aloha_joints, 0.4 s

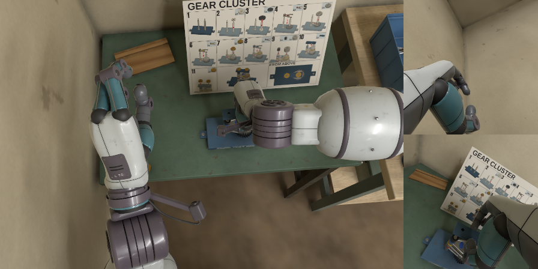R joints 81 34 -90 107 38 -81 91, 681 -30 1004, 1 6 -100, 98 -22 -1, 11, tips 24 36 133, 27 79 135, 9 56 79. L joints 23 15 -2 135 1 -34 34, 644 194 1386, 95 -28 -15, -22 -23 -95, 14, tips 24 -34 133, 26 -83 135, 9 -54 93. Torso joints 568. Camera 369 153 1849, 32 -8 -95, -26 -97 -1
[0.403, 0.260, -0.031, 2.359, 0.010, -0.589, 0.600, 0.12, 0.024, -0.034, 0.133, 0.026, -0.083, 0.135, 0.009, -0.054, 0.093, 1.413, 0.597, -1.562, 1.870, 0.669, -1.422, 1.596, 0.09, 0.024, 0.036, 0.133, 0.027, 0.079, 0.135, 0.009, 0.056, 0.079, 0.568]

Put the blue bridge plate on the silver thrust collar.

[0.403, 0.260, -0.032, 2.360, 0.010, -0.589, 0.600, 0.12, 0.024, -0.034, 0.133, 0.026, -0.082, 0.135, 0.009, -0.054, 0.093, 1.399, 0.583, -1.573, 1.852, 0.643, -1.429, 1.603, 0.00, 0.025, 0.047, 0.129, 0.028, 0.068, 0.131, 0.009, 0.056, 0.079, 0.568]
